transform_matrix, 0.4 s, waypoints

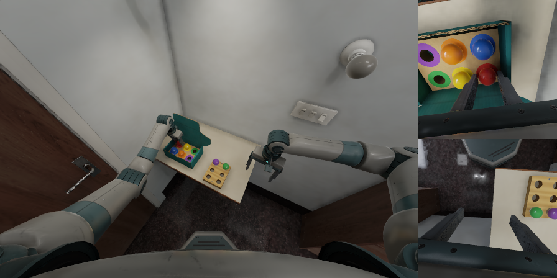R 453 -255 167, 0 0 -100, 55 83 0, 110. L 736 206 62, 22 -11 -97, 47 88 1, 45. Base. Head 0 50. Camera 133 -1 826, 64 0 -77, 0 -100 0
right matrix: -0.834 0.552 0.001 0.453 0.552 0.834 -0.001 -0.255 -0.001 0.000 -1.000 0.167; gripper: 0.110
left matrix: -0.854 0.471 0.219 0.736 0.459 0.882 -0.110 0.206 -0.245 0.006 -0.969 0.062; gripper: 0.045
base: 0.000 0.000 0.000
head: 0.000 0.874

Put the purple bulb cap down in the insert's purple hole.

left matrix: -0.856 0.471 0.211 0.723 0.456 0.882 -0.117 0.186 -0.241 -0.004 -0.970 0.125
